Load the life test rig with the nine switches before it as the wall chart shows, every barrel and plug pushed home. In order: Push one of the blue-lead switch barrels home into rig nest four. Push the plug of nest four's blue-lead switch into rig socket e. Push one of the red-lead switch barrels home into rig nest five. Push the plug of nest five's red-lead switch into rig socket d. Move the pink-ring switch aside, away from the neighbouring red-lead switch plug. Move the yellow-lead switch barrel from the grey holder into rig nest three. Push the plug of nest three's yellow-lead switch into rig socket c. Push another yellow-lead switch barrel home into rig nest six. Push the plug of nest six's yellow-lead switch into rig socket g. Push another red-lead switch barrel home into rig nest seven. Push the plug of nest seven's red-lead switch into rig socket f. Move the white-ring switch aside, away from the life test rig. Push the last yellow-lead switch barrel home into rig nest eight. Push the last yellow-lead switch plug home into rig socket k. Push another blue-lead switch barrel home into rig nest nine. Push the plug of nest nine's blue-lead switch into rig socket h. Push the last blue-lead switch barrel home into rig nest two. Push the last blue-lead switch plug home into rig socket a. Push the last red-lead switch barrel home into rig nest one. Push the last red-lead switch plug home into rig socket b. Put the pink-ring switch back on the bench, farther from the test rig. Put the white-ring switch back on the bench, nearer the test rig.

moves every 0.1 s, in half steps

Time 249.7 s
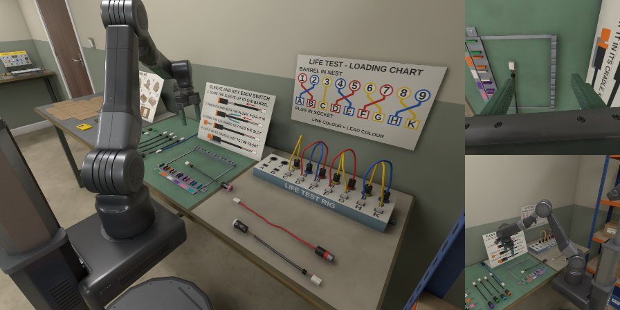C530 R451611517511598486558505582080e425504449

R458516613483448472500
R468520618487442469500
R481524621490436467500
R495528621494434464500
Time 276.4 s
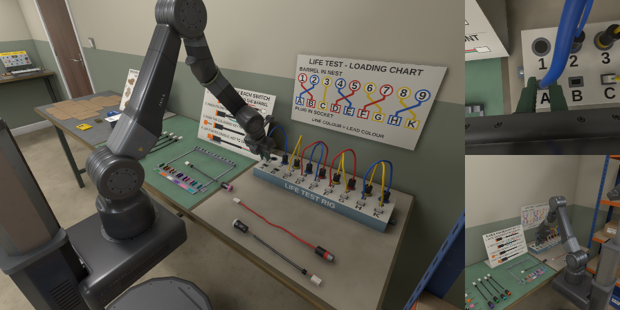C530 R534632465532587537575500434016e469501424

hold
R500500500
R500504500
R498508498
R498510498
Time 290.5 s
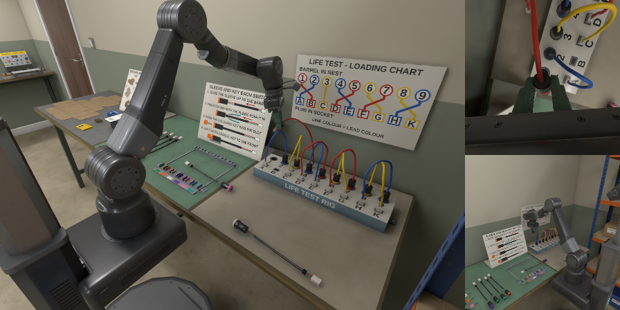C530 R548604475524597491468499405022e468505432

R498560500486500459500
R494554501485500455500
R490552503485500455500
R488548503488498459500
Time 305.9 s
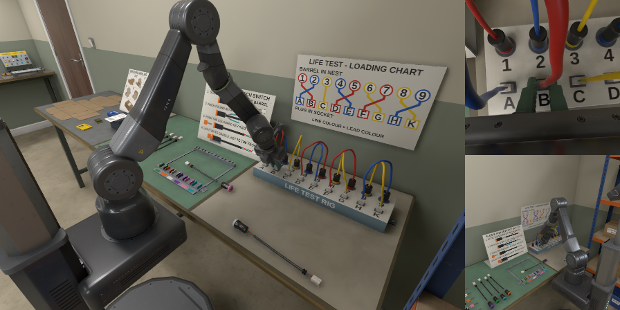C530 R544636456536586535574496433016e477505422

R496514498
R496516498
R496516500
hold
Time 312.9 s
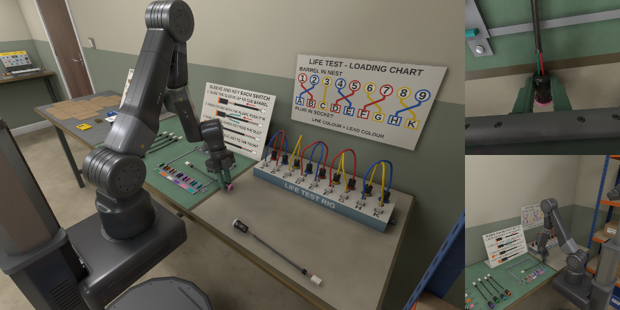C530 R492649441517597483569500572022e459505439

R496482500507500505500
R498476500509502509500
R498468500511502513500
R496458502516502518500
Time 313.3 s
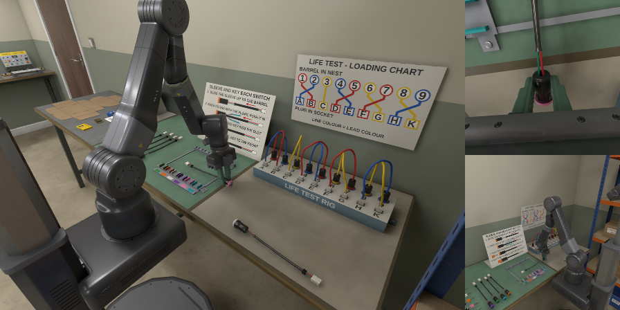C530 R492643441509599490570500572022e457500433

R494448503520504522500
R490436505527508527500
R490426505534514533500
R492424503540524534500
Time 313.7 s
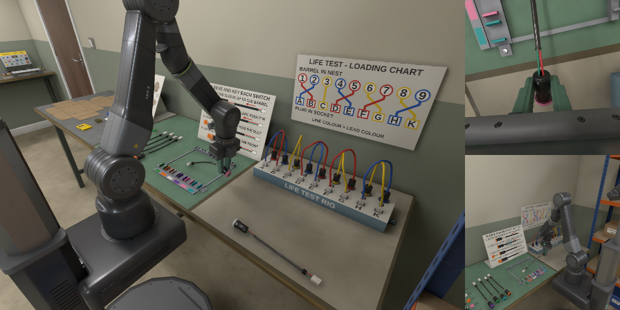C530 R490629442489599512575500566022e454492417

R494426499542532532500
R497436494537542524500
R500450486530554517500
R502470478519564510500
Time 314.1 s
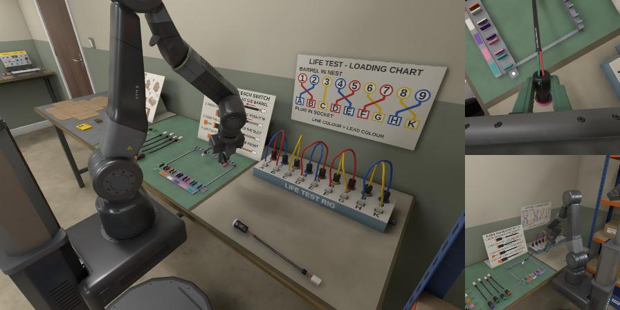C530 R490617441485589542593499536022e450487402

R503486472511570505500
R505502471498568500500
R505514471488562499500
R503526475480552502500
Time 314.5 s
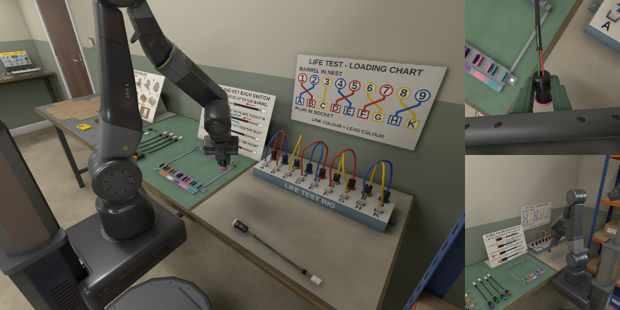C530 R491618435505591542599500488022e443484396

R502534478476542505500
R502542482471534507500
R500546484467528508500
R499552486465522510500
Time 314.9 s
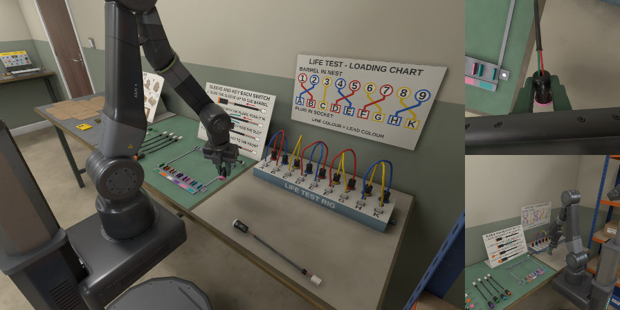C530 R492627431507598519594500465022e447486404

R497558486463518514500
R497568486462514516500
R495572487460510518500
R495566488464506518500
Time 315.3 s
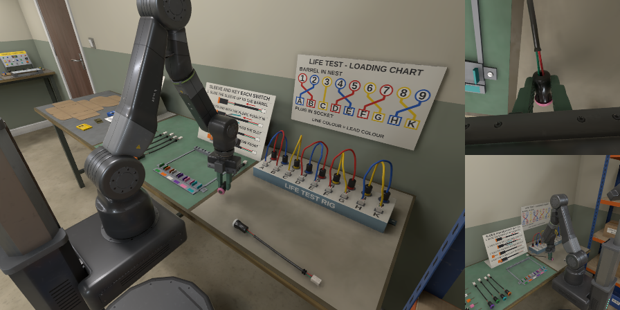C530 R491642428495599490590500456022e460496422

R495552492471504513500
R495536494481502508500
R497520494488500505500
R498508496494500503500
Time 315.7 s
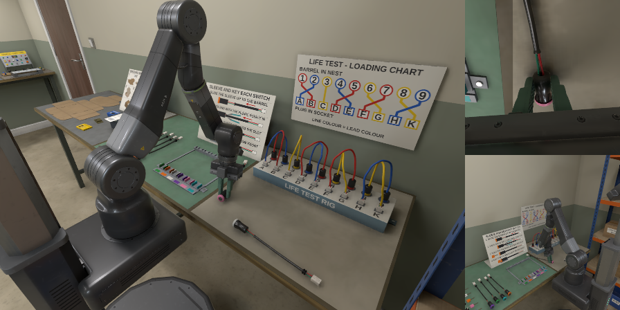C530 R491649427489597477590500455022e468505433

hold
hold
hold
hold
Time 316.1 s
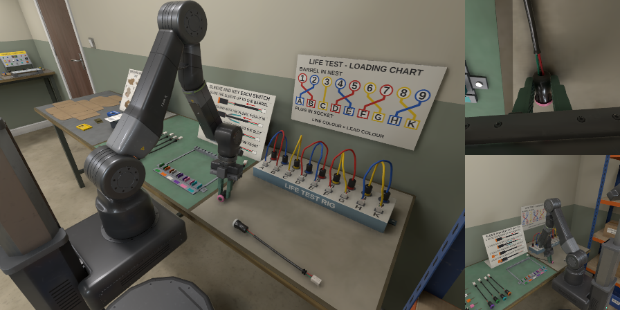C530 R491649427489597476589500455022e468506433

R500498498500500500516
hold
hold
hold
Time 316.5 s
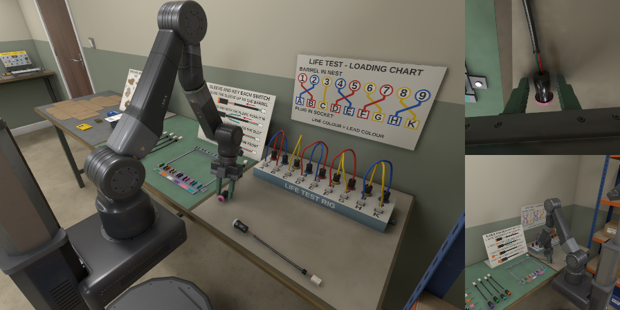C530 R491649427488596476589500455038e468506433

hold
hold
R500488500
R500474502
R503452506502500500497
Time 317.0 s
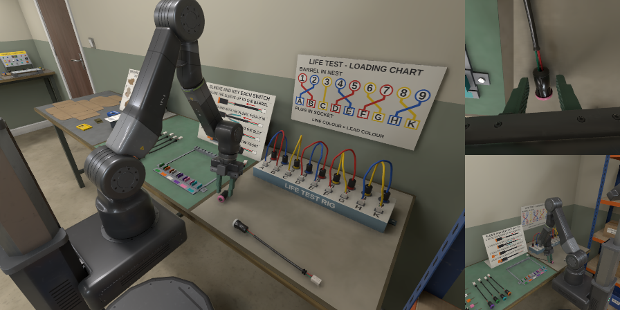C530 R491646427488597476589500455038e467504431

R506434503502496500500
R511428493504488498500
R514434478508478497500
R520454460514464497500
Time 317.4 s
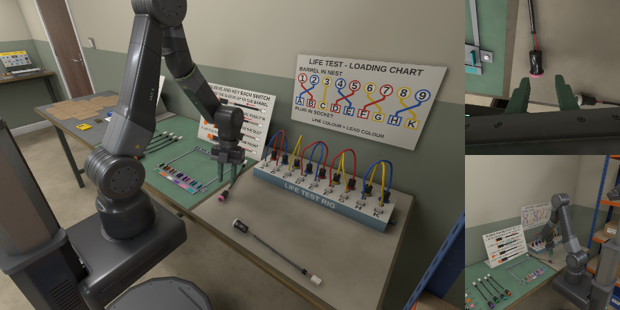C530 R494631425493598480594500467035e458494420

R526476445519452494500
R527492435522446496500
R527502433522444498500
R525508437520448500500
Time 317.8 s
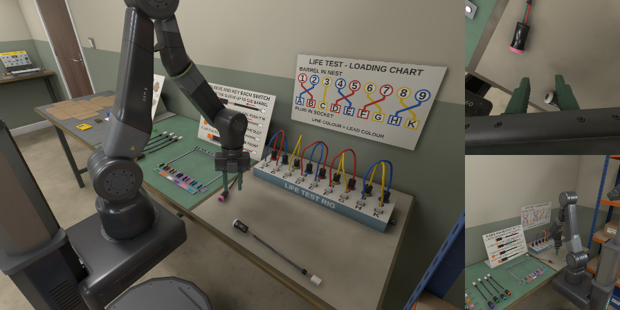C530 R500630411500600495600501506035e457490407

R522510443518452500500
R519512448516454502500
R515510448517454504500
R509500449515450506500
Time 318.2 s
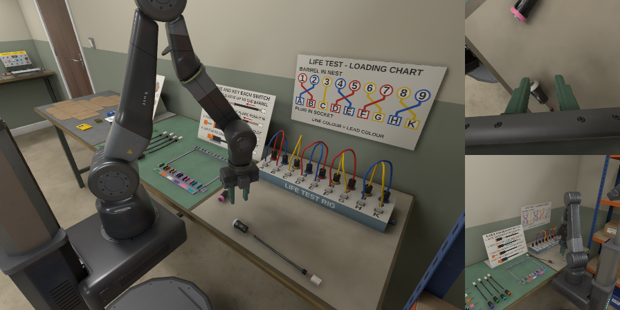C530 R504633400496600508592500539035e464491399

R501490450515448506500
R501484452515448508500
R505484453515452510500
R506502461511460511500
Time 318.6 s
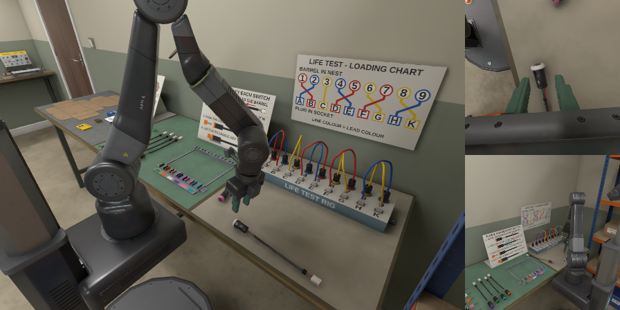C530 R505630389485598516572499569035e467492390

R505524473507472509500
R503530488503484506500
R500524496
R498514498
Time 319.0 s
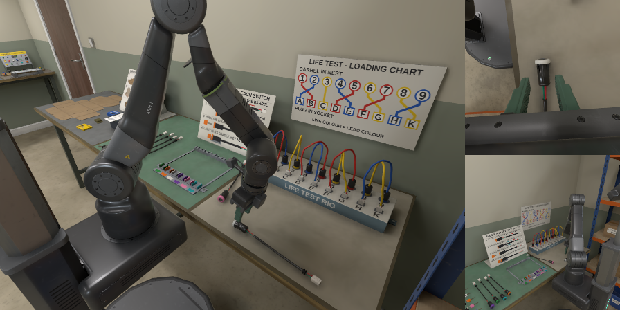C530 R506635387480597516565500576035e476496389

hold
R498500500
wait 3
R498498502
hold
R496498502
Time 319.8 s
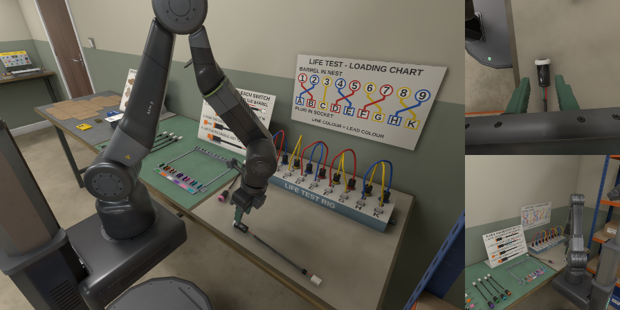C530 R506636387480597516565501576035e476496389

hold
hold
hold
R500510502502498500500
R500520502
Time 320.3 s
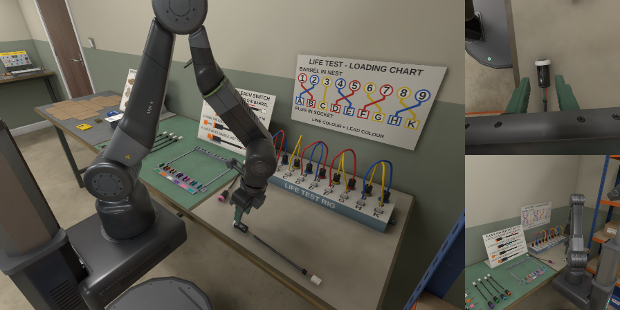C530 R506637387480597517564500577035e477497389

R500528502500498500500
R498530502
R498532502
R498530500
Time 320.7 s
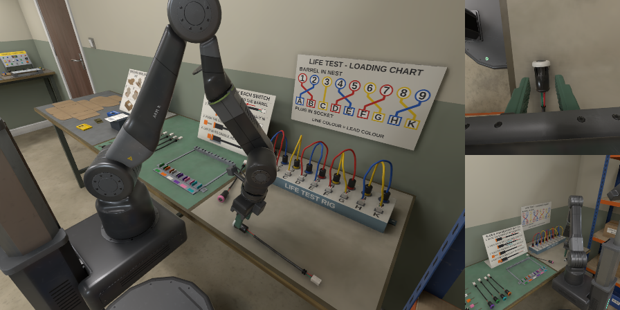C530 R506643387480597517564500577035e483501390

R498526500
R498524500
R498520500
R498514500
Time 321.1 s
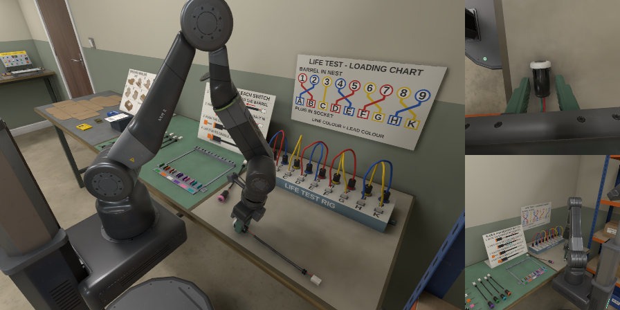C530 R506649387480597517564500577035e488504390

R498506500
hold
hold
R498498500500498500465
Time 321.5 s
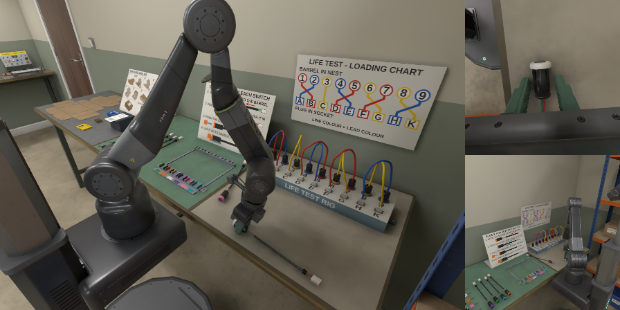C530 R506650387480597517564500577035e489505390

hold
hold
hold
hold
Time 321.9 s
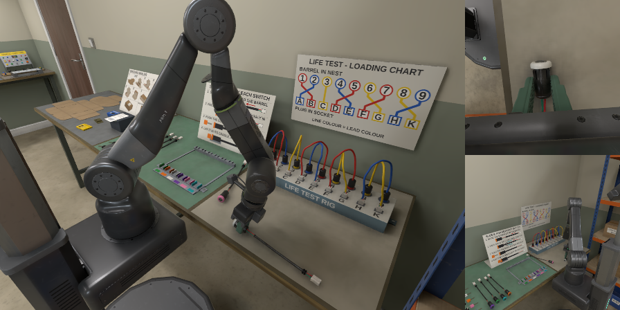C530 R506650387480597516563500578022e489505390

hold
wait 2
R498492500498500496500
R500482500493502491500
R502464498488502485500
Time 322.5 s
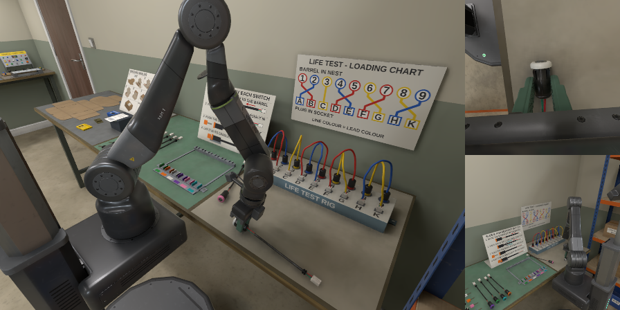C530 R506647387484598513564500577022e486503391

R504450496482502480500
R505440493477504474500
R507436493475506471500
R512438495473510471500
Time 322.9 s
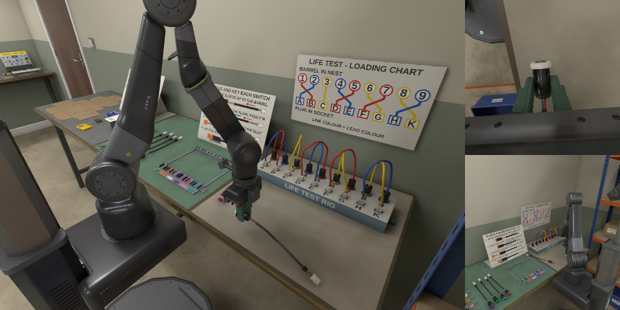C530 R508634386503600497566501575022e470493394

R514442499473514471500
R518446500475516473500
R524452501477520476500
R530458503478526480500
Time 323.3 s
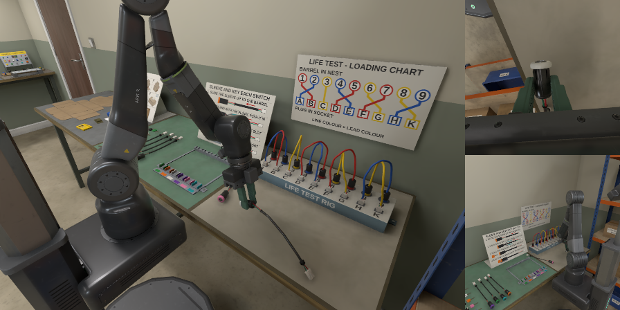C530 R512623386519595477576500565022e457488396

R537462506478530482500
R550466513480542486500
R564470517481554490500
R579480524485564494500
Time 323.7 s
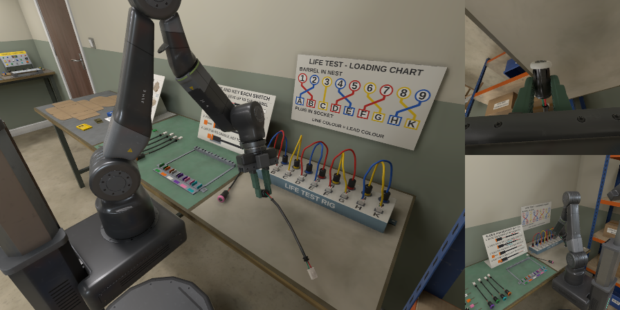C530 R524616389516589457593500536022e460490401

R590492531494570497500
R588508533504570500500
R582520531516566500500
R569536529528560497500
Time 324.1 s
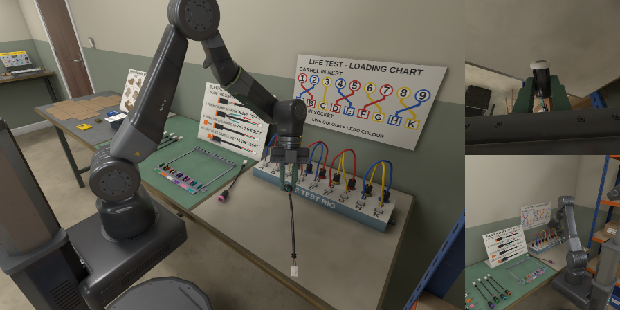C530 R543619396494592460599500485022e479501408

R557550528537552492500
R541570526547540485500
R531586523556532478500
R518588518556522476500
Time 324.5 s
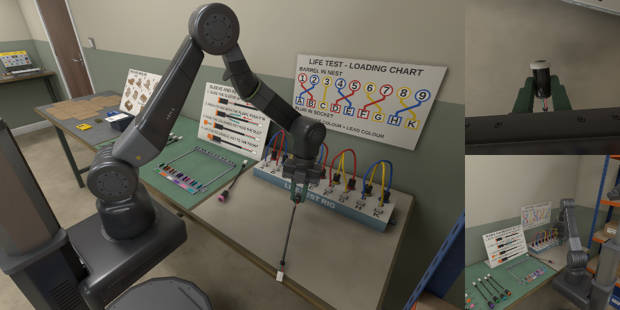C530 R552636401498600497590501457022e490508404

R509580513548512475500
R503560508536506478500
R500542504525502485500
R498526502515500490500
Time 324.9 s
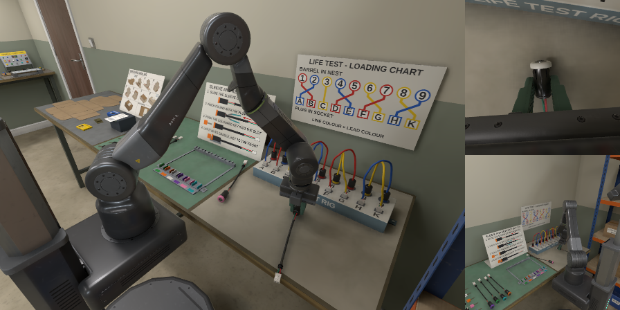C530 R553648403510597520589500454022e496512398

R498516502510498495500
hold
hold
hold
hold
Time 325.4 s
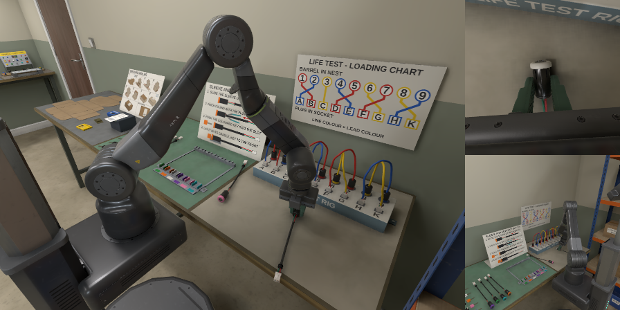C530 R553649403512597523589500454022e497513397

R498498500500500500516
hold
hold
hold
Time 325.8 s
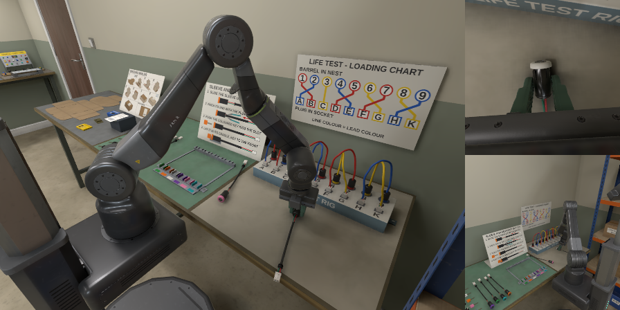C530 R554649404511597523589500454036e497514397

hold
hold
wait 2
R498486498
R495470494
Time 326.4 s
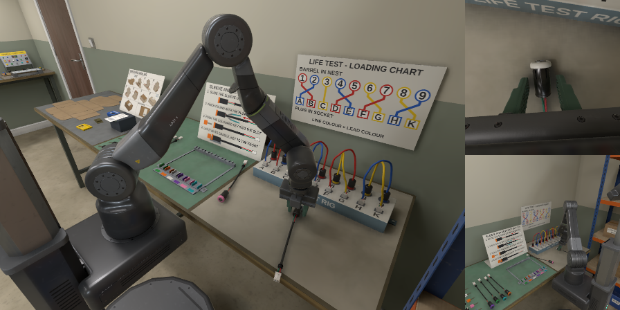C530 R554648403512597523589500454038e497513396

R491446489
R486426483
R479404474
R470390467
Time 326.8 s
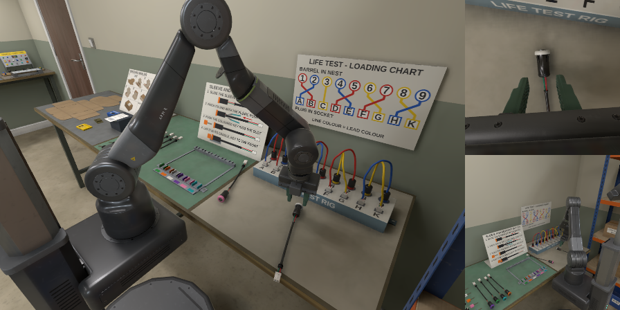C530 R550631399512597523589500454038e487504393

R463386458
R457388452
R454392447
R452398447
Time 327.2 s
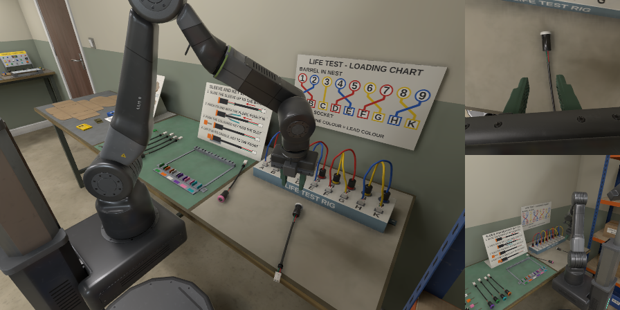C530 R542607388512597523589500454038e467491386

R457414452
R462430460
R473452471
R482472482
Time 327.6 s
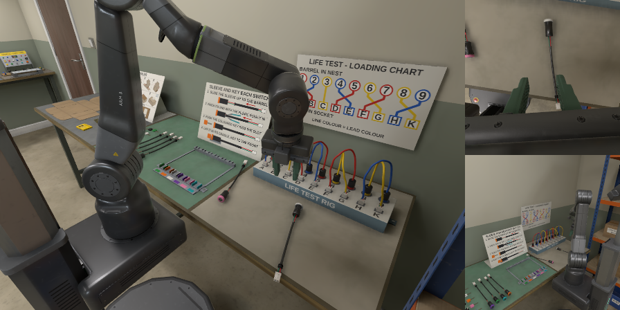C530 R535594380512597523589500454038e452486383

R493488493
hold
hold
hold
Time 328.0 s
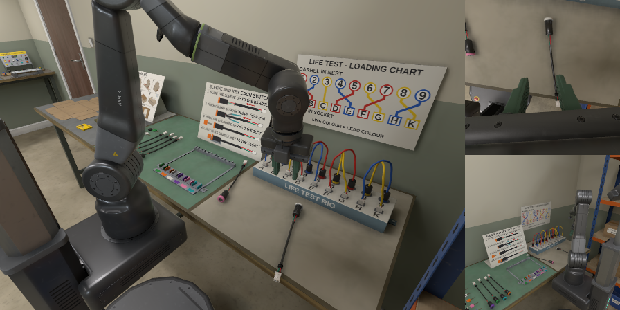C530 R534593380512597523589500454038e451485383

hold
hold
hold
hold
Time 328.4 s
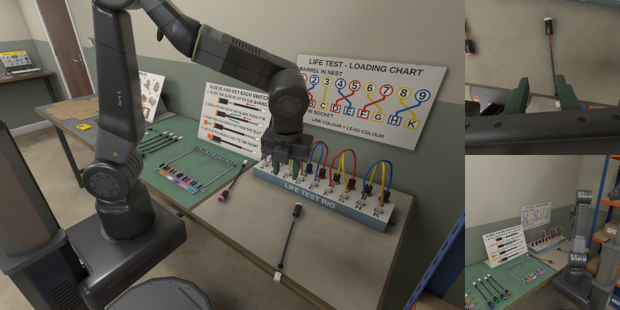C530 R534593380511597523589500454038e451485383

hold
hold
hold
hold
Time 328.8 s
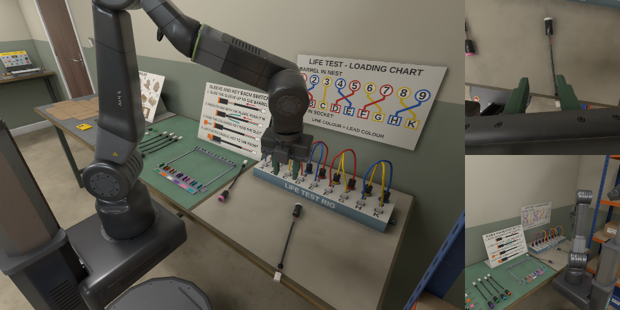C530 R534593380511597523589500454038e451485383

done
